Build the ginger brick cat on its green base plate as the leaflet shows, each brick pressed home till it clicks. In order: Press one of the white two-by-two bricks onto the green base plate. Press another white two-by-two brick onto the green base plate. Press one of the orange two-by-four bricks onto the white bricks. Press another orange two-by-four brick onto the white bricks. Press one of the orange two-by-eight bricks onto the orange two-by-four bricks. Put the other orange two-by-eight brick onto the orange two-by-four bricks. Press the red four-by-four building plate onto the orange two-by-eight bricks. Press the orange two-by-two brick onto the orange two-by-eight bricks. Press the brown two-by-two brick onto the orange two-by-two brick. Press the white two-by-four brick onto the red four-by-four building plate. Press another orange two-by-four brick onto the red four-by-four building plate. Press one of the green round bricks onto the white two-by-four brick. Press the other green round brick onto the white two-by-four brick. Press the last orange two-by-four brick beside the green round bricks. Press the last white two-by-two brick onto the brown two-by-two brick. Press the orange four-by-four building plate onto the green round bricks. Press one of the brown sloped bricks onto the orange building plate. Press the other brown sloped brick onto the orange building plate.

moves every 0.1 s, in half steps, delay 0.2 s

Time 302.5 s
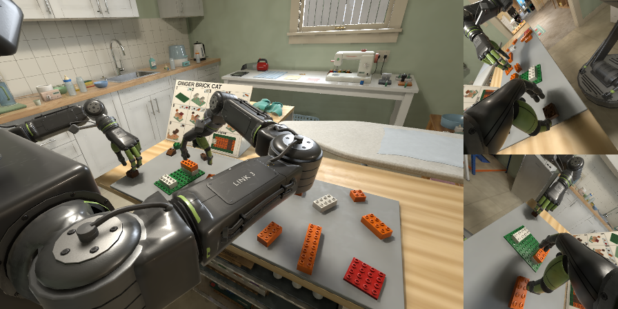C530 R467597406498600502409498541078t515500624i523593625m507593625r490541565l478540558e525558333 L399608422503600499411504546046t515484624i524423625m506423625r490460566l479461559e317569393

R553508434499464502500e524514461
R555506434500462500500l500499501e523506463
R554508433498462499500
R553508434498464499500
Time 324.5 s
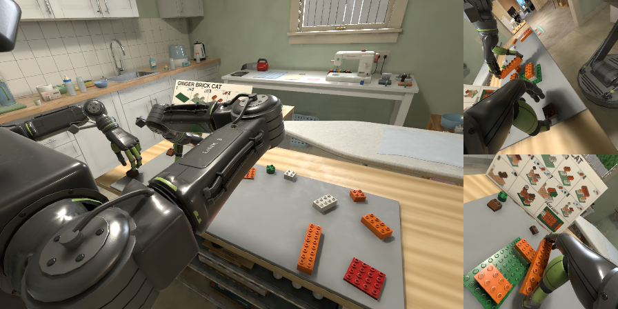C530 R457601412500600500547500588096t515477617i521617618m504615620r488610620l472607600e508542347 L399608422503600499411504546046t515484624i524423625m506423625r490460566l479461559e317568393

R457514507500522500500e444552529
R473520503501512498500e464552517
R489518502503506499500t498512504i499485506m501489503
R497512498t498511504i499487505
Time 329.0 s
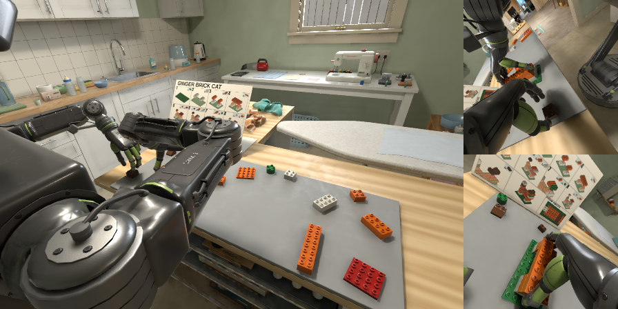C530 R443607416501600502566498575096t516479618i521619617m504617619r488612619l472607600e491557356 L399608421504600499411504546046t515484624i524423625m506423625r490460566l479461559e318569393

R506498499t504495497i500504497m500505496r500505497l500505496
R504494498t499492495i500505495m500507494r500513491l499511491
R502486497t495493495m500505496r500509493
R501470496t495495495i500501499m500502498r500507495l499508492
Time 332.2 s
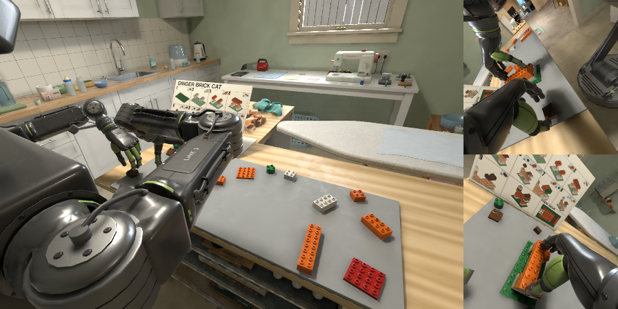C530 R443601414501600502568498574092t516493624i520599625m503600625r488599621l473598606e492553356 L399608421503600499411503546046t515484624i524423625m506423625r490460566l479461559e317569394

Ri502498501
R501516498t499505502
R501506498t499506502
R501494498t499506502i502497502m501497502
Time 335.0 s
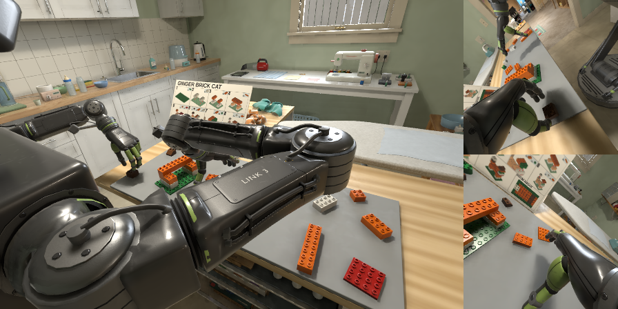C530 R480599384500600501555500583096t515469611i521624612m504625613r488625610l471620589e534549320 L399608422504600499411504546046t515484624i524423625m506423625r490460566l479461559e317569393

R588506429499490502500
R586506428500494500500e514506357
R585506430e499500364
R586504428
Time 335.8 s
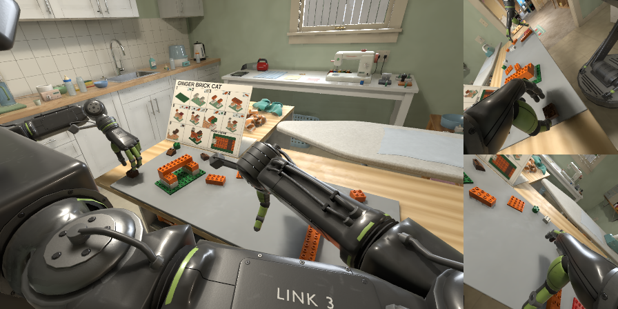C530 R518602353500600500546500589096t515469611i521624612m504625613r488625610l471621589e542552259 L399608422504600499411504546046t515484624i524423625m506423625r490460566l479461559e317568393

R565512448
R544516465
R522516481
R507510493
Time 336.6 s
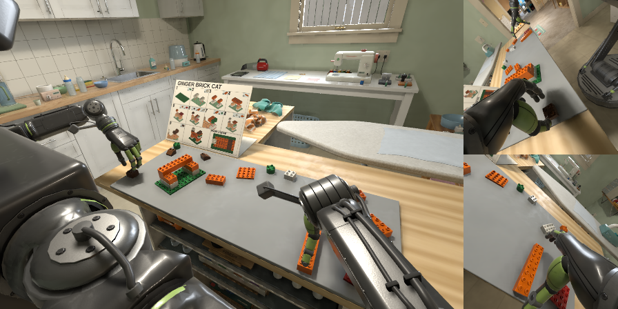C530 R540607335500600500546500589096t515469611i521624612m504625613r488625610l471621589e531552237 L399608421503600499411503546046t515484624i524423625m506423625r490460566l479461559e317568393

hold
hold
hold
R499498502
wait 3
R497514501
R497530501
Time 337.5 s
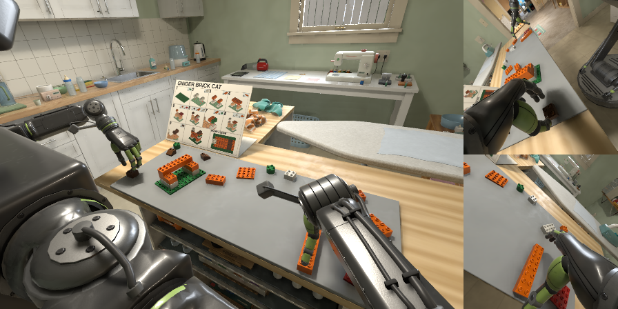C530 R540608335500600500546500589096t515469611i521624612m504625613r488625610l471621589e532552237 L399608421503600499411503546046t515484624i524423625m506423625r490460566l479461559e317568393

R497536501
R500530500t500503502i500497502m500497502r500497502l501498502
R498522499t500507504m500498501
R498514499t500503502i500498502m500497502
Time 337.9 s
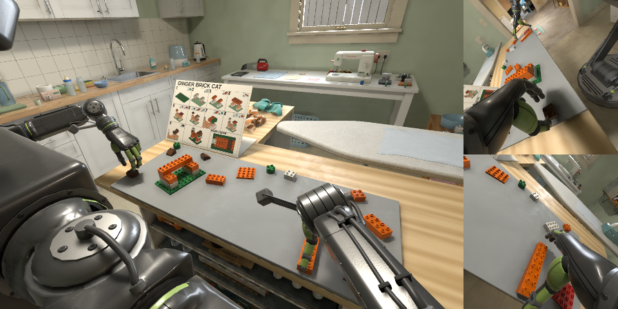C530 R540613335500600500546500589096t515469611i521624612m504625613r488625610l471621589e532552238 L399608421503600499411503546046t515484624i524423625m506423625r490460566l479461559e317568393

R498510499t500508505i500497502m500498501
R500506500t500499500i500497502m500496503r500496503l501496504
R500502500t500505504i500496504m500496504
Rt500496498i500497503m500496504r500496503l500496504
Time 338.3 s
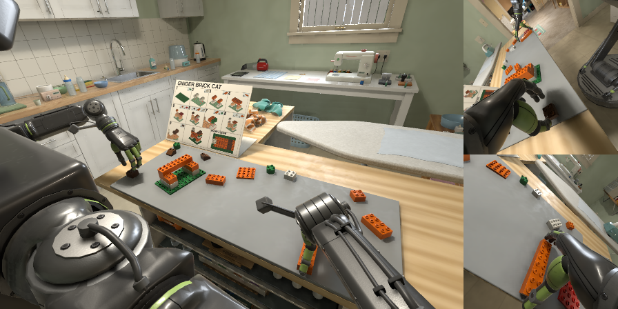C530 R540617335500600500546500589096t515474615i521621614m504622615r488622611l471619590e533553239 L399608421503600499411503546046t515484624i524423625m506423625r490460566l479461559e317568393

R500500500t500496497i500496503m500495503r500495503l500495504
Rt500498498m500497502r500494504l500494504
R499498497t500512505i500491504m500496500r500494504l500495504
R498490499t501527510i500484505m500494501
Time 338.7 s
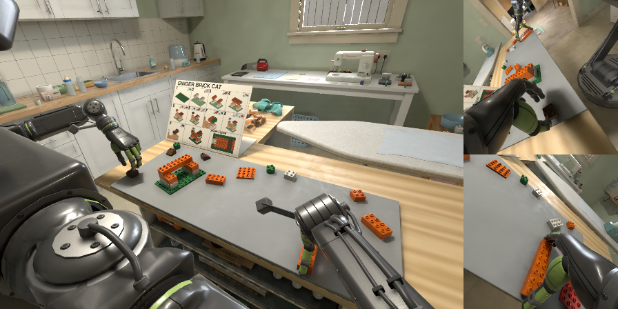C530 R540617335500600500546500589096t515472614i521618617m504617619r488618615l472614595e533553239 L399608421503600499411503546046t515484624i524423625m506423625r490460566l479461559e317568393

R487478508t502536511i499479506m500490501
R474466521500502500500i499479506
R451468539500504500500t501535508i499475507m500486503r500497502l500497502
R429474558500506500500
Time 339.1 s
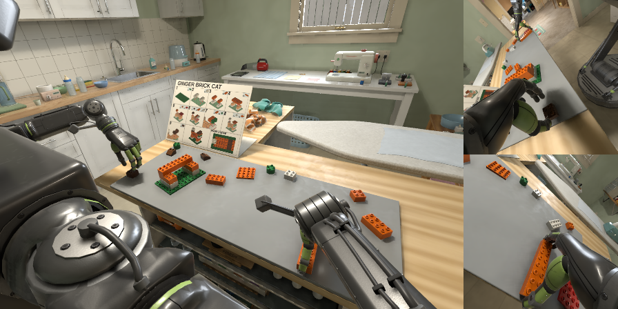C530 R539615336500600500546500589096t515477617i521615618m504615619r488612619l472609599e533553239 L399608421503600499411503546046t515484624i524423625m506423625r490460566l479461559e317568393

R420480566500506500500t499534507
R420484566500506500500m500487503e540498615
R419484565498506499500e531492631
R419482565498506499500t499532507e521492636
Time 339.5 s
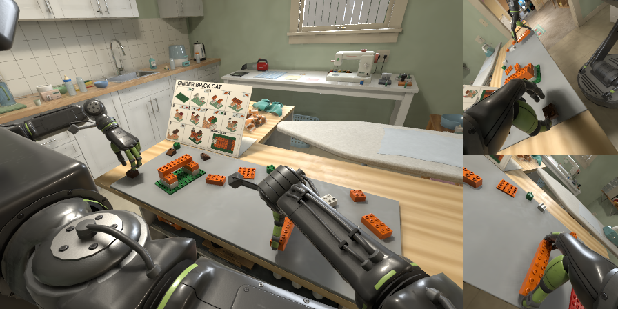C530 R525610347500600500550500587096t516477617i521615619m504614620r488609621l472606601e540554254 L399608421503600499411503546046t515484624i524423625m506423625r490460566l479461559e317568393

R417484564500506500500e507496638
R417484564500506500500t499528507i499477507e493496641
R419484565500506500500t499526507i499478507m500487503e479496639
R419484565502506501500t499524506e467492633 Le500500500
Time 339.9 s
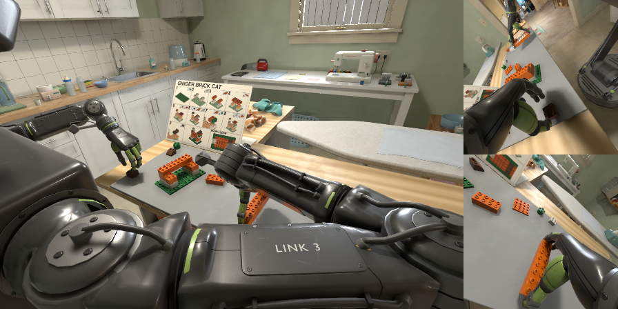C530 R507606362500600500554500584096t515477618i521615619m504615620r488609621l472606601e545552284 L399608422503600499411503546046t515484624i524423625m506423625r490460566l479461559e317568393

R418484562502506501500t499522506i500480506m501489503e456492623
R418484562500506500500t498519506i500482506e445494618
R420484564500506500500t498516505i499483506m500490503e437494609
R420484564500508500500t498514504i499484505e432490599
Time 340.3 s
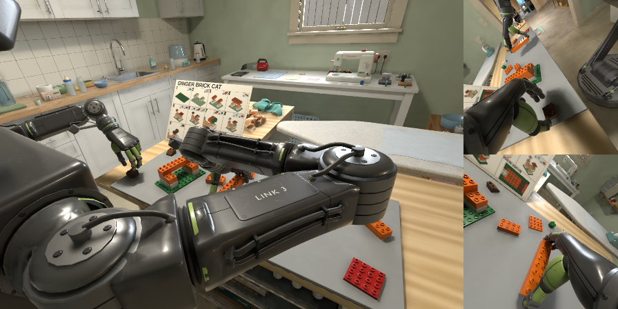C530 R489603377500600500558500581096t515477618i521615619m504615620r488609621l472606601e538551313 L399608422503600499411503546046t515484624i524423625m506423625r490460566l479461559e317568393

R421482562500508500500t498512503i499485505m500491502
R418482562503506499500t498509503i499486505m500492502
R420484564503506499500t498508502i499487505
R421488562502506501500i499486505m500491502
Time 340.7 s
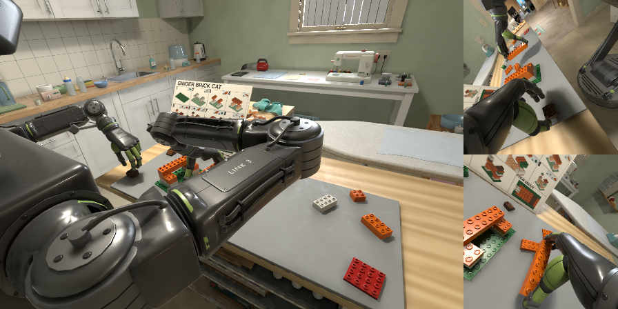C530 R471600392500600499563501578096t515477618i521616619m504615621r488609621l472606601e523549336 L399608422503600499411504546046t515484624i524423625m506423625r490460566l479461559e317569393

R428502555502504501500i499485505e420500552
R442516545502504501500e431506540
R469528524t498509503i499483506e458512522
R491534506t498510503m500490502e484520509
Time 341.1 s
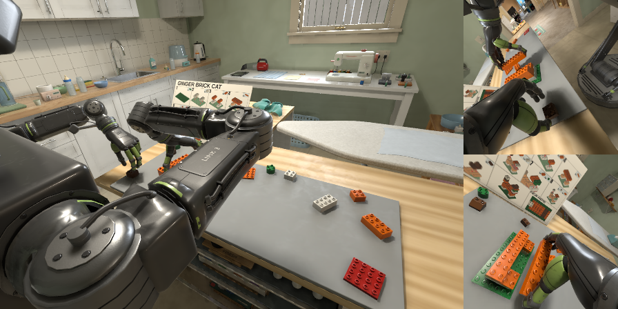C530 R454599406500600500566500575096t515477617i521616619m504615621r488609621l472606601e504549350 L399608422503600499411504546046t515484624i524423625m506423625r490460566l479461559e317569393

R502524497
R503510495
R502508497
Rt498509503i500484505
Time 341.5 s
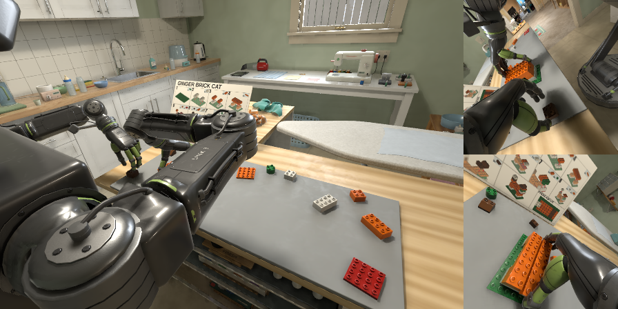C530 R449605410500600500567500574096t515477617i521616619m504615621r488609621l472606601e499552353 L399608422504600499411504546046t515484624i524423625m506423625r490460566l479461559e317568393

hold
hold
R501502498t498510503i500483506
R502498501
hold
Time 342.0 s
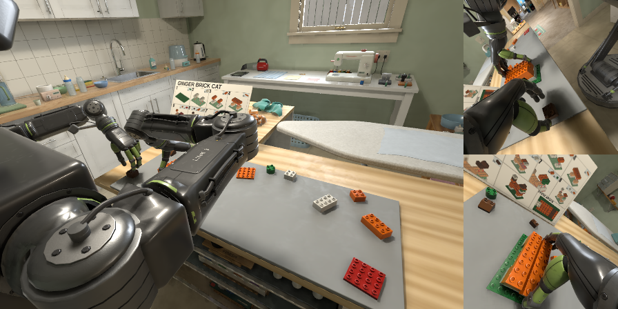C530 R449605410499600500567500574096t515476617i521615619m504614621r488609621l472606601e500552353 L399608422503600499411504546046t515484624i524423625m506423625r490460566l479461559e318568393

R499500502501498498500
R500502500
R502504501
R503504502
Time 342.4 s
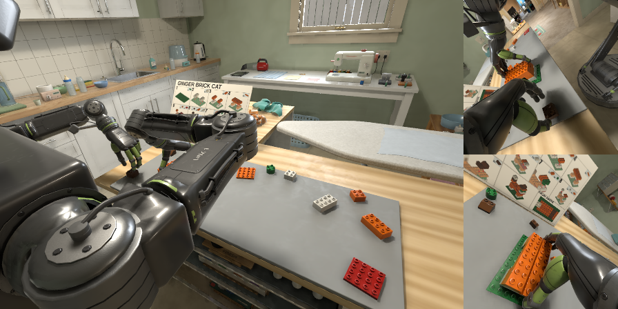C530 R449605411499600500567500574096t515476617i521615619m504614621r488609621l472606601e499552353 L399608422504600499411504546046t515484624i524423625m506423625r490460566l479461559e317568393

R504502501t500510503
R501502498
R499502494
R501502496
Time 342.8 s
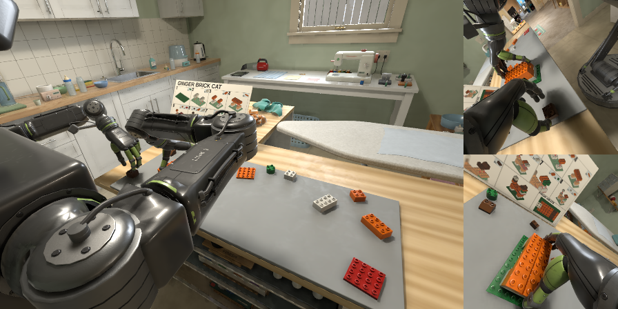C530 R450605411499600500567500575096t515477617i521615619m504615621r488609621l472606601e499552353 L399608422504600499411504546046t515484624i524423625m506423625r490460566l479461559e317568393

R502504497
R502510497i499481506m500490503
R502516497
R502520497495500504500
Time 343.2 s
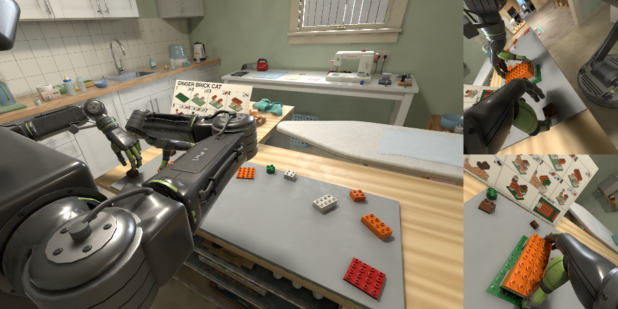C530 R450605411500600500567500575096t515477617i521615619m504615621r488609621l472606601e499552353 L399608422504600499411504546046t515484624i524423625m506423625r490460566l479461559e317568393

R502522497491500506500i499482506m501489503
R501522498492500504500
R501520498497500501500t500520506i500485505m500493501
R501520496506500492500t501521506
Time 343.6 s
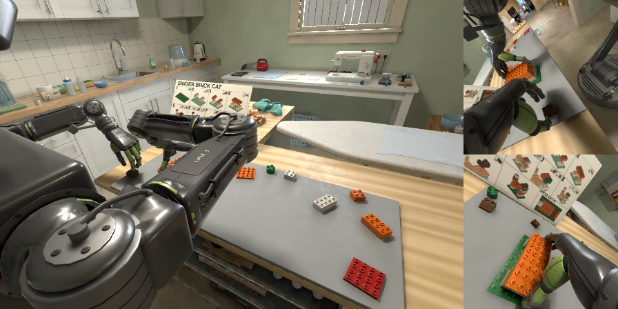C530 R449606411498600499567503575096t515477617i521616619m504615621r488609621l472606601e500554353 L399608421504600499411504546046t515484624i524423625m506423625r490460566l479461559e318568393

R501522496512500486500
R502520497508500491500i500484506e493520503
R505516496t500524507i500481507m500490502e501530498
R507514497495500504500t501527507i500480507
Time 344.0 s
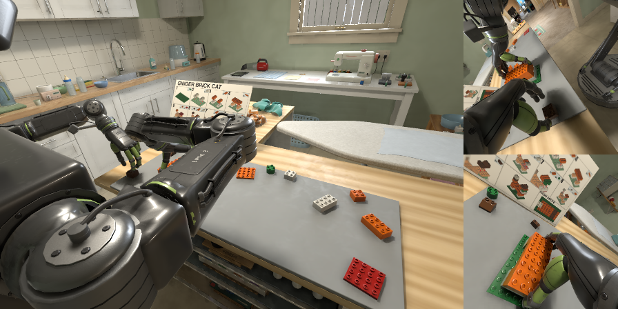C530 R449607411502600502566497575096t515477617i521617618m504616620r488609621l472606601e498554353 L399608421504600499411504546046t515484624i524423625m506423625r490460566l479461559e318568393

R507514500487500508500
R506514499492500504500
R506514499498500499500t500526507
Ri500478508
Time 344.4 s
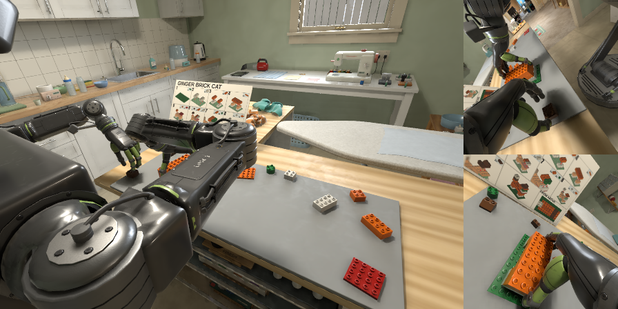C530 R449607411499600500566500575096t516479618i521619617m504617620r488609621l472606601e499557353 L398608421504600499411504546046t515484624i524423625m506423625r490460566l479461559e318569394

R504514501497502501500
hold
R506514499t500525507i500479508
Rt504520506i500485506m500492502
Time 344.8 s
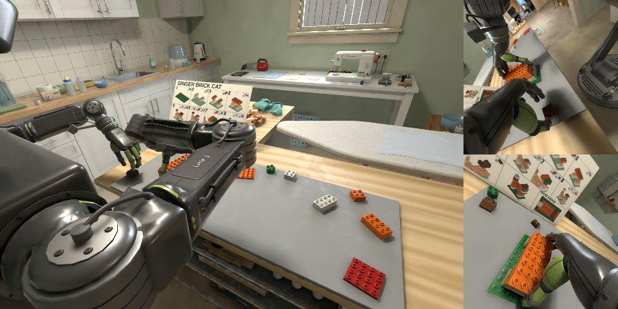C530 R449607411501600502567498575096t515478618i521618617m504617620r488609621l472606601e499557353 L399608421504600499411504546046t515484624i524423625m506423625r490460566l479461559e318569394

R506508499t499506503i500495503m500497501
R506502499t500499499i500501499m500501499r500501499l500501499
R506500499t503497498i500503498m500503498r500504498l500503498
R506498499t500496497i500504496m500505496r500506497l500506496
R504494498t501492494i500506494m500508493r500512492l499513489
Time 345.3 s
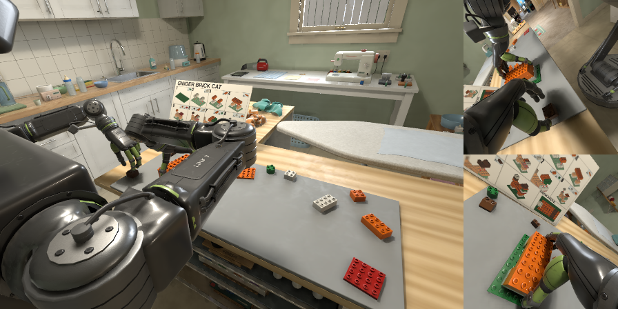C530 R449607411500600501567499575096t515476617i521620616m504618619r488609621l472606601e499557353 L399608421504600499411504546046t515484624i524423625m506423625r490460566l479461559e318569394

R502488497t496494494i500503496m500505495
R507470490t497496496i500501499m500502498r500507494
R518456481t499500500i500499501r500505496l500503497
R546464461501500503500t501501502
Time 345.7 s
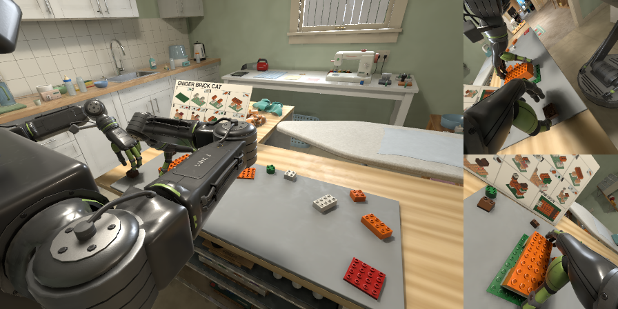C530 R450607411500600500567500574096t517470613i521625612m504624614r488618615l471616594e499557353 L399608422503600499411504546046t515484624i524423625m506423625r490460566l479461559e318569394

R573476441502500504500i500499501e579492452
R585490430504500505500t500501501e590496436
R588498425504500505500e591498424
R586504425502500504500
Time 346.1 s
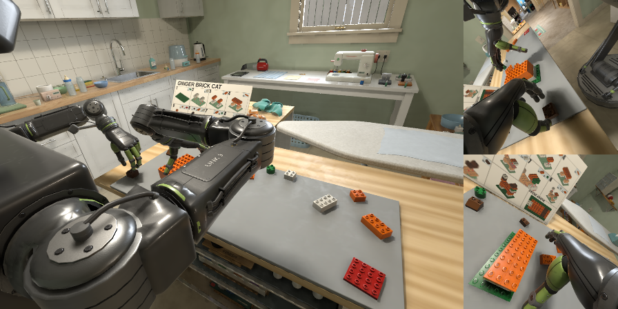C530 R459599404499600501567500574096t515469612i521624612m504624613r488624610l471621589e510554346 L399608422504600499411504546046t515484624i524423625m506423625r490460566l479461559e317569393

R584504427502500504500
R585502430502500504500
R585502430502500504500
R586504428502500504500e555502378
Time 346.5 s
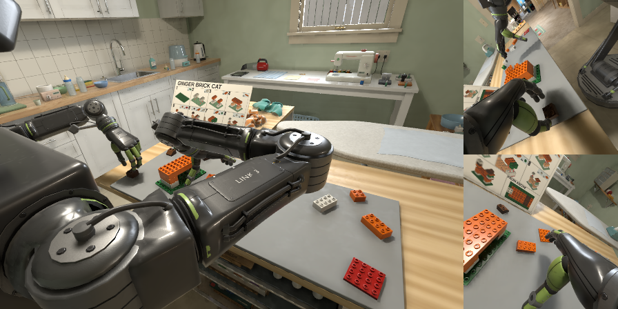C530 R476600389496600504567500574096t515469612i521624612m504624613r488624610l471621589e530555327 L399608422504600499411504546046t515484624i524423625m506423625r490460566l479461559e317568393

R586504428502500504500e544496370
R586504428502500504500e533498360
R583502429502500504500e517496359
R583502429505502503500
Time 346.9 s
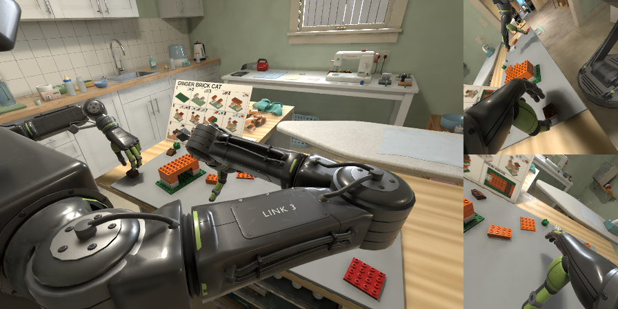C530 R497601372492599507567500574096t515469612i521624612m504624613r488624610l471621589e542555300 L399608422504600499411504546046t515484624i524423625m506423625r490460566l479461559e317568393

R589502428505502503500
R587504426502500504500
R586502428504500505500
R585502430505502503500
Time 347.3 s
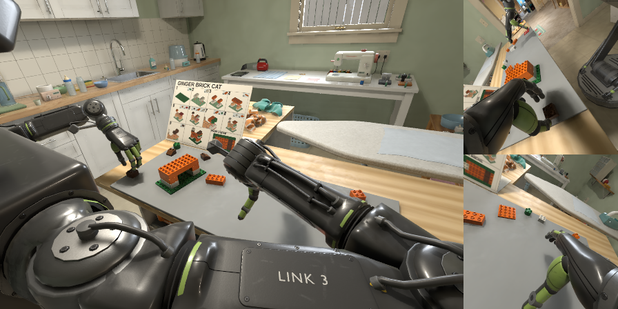C530 R516602357489599509567500574096t515469612i521624612m504624613r488624610l471621589e543555267 L399608422504600499411504546046t515484624i524423625m506423625r490460566l479461559e317569393

R585502430503502502500
R586502428502500504500
R586504428504500505500
R585504430505502503500e457494443
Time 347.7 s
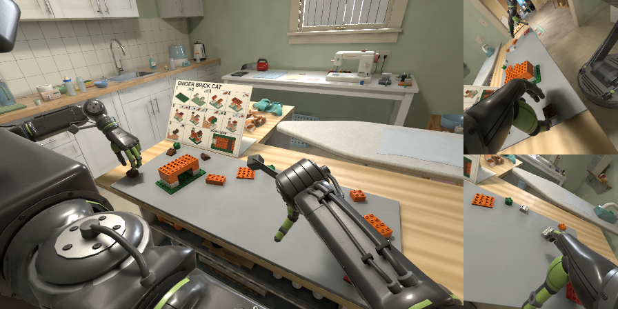C530 R535603341487598512567500574096t515469612i521624612m504624613r488624610l471621589e534552241 L399608421504600499411504546046t515484624i524423625m506423625r490460566l479461559e317569393

R585504433503502502500
R576508439503500502500
R564512447503500502500
R541514465
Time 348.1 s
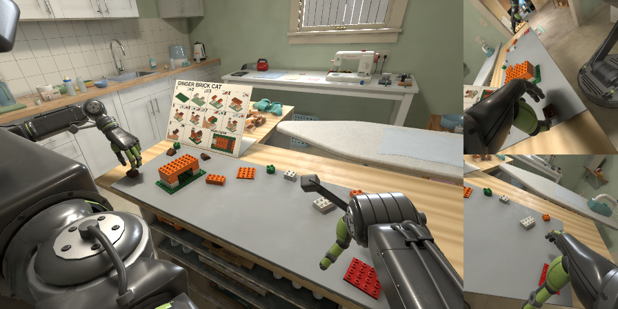C530 R553604326483597515568501574096t515469612i521624612m504624613r488624610l471621589e524550228 L399608421504600499411504546046t515484624i524423625m506423625r490460566l479461559e317569393

R520516482
R507510493
hold
R499500502
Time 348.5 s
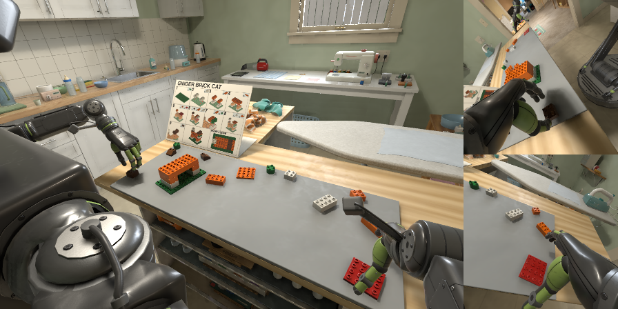C530 R563607317482597516568500574096t515469612i521624612m504624613r488624610l471621589e521549225 L399608421503600499411503546046t515484624i524423625m506423625r490460566l479461559e317569393

hold
hold
hold
Ri500499501m500499500
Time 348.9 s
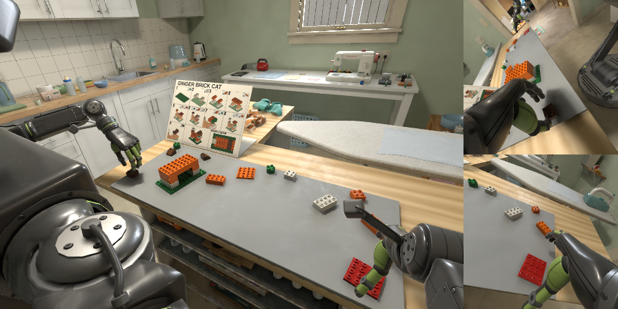C530 R564608317482597516568500574096t515469612i521624612m504624613r488624610l471621589e521549225 L399608421503600499411503546046t515484624i524423625m506423625r490460566l479461559e317569393

Rt500504503i498495504m499485503r500491504l500498502
Rt501509507i496489508m500444496r499460506l501479514
Rt500515509i495485510m501429476r501424482l505443513
Rt500515508i496486508m502441462r502429459l508424485
Rt501510504r503458453l506442458
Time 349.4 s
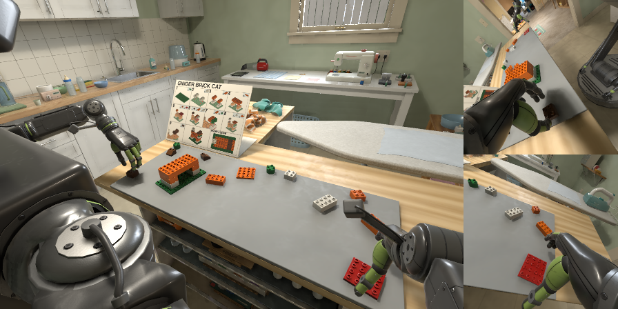C530 R564608317482597516568500574096t515475617i518617618m504588616r487599616l471608598e521549225 L399608421503600499411503546046t515484624i524423625m506423625r490460566l479461559e317569393

Rt500505502r502489471l504474458
Rm501498493l501497481
Rm501498495r500501497
Rr500500498l501500498
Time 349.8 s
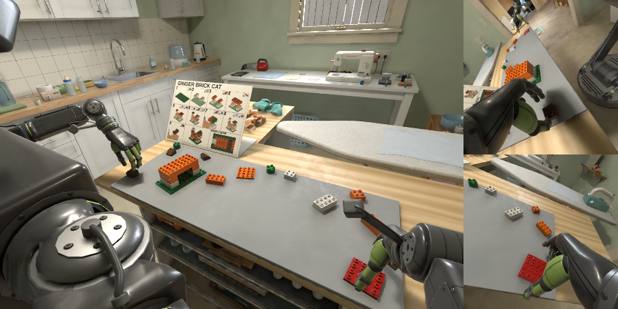C530 R564608317482597516568500574072t516487623i515604624m505545580r489540570l478539566e521549225 L399608421503600499411503546046t515484624i524423625m506423625r490460566l479461559e317569393

Rt500503501i500497501
R499502497t500512501i500488501
R499506497t500511501i500488501l500500499
R499508497t500512500i500489497
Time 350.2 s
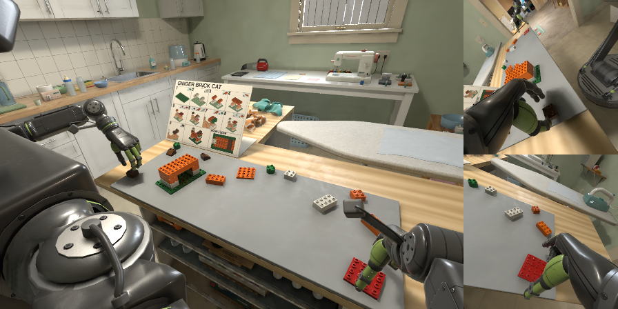C530 R564608317482597516568500574069t515489623i515602625m506543575r490540566l479539560e521549225 L399608421503600499411503546046t515484624i524423625m506423625r490460566l479461559e317569393

R498510499500498500500t500509496i500492491
R498510499t500508495i500495493
R500508500t500505493i500498494
R500508500t500503495
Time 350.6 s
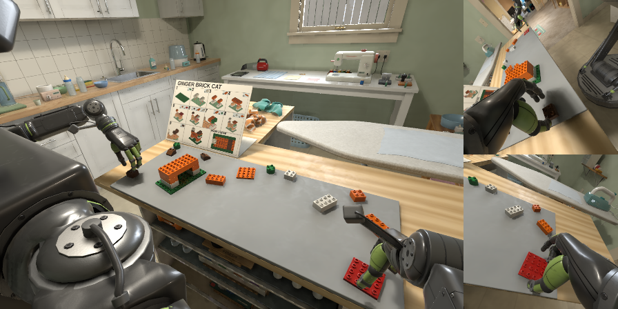C530 R563610317482597516567500574044t515505623i515585620m506543575r490540566l479539560e521549225 L399608421503600499411503546046t515484624i524423625m506423625r490460566l479461559e317569393

R500508500t500502501i500497499m500500499
R498508499t500500499i500500499
R497510501t499500498
R499514502t500500497i500501500
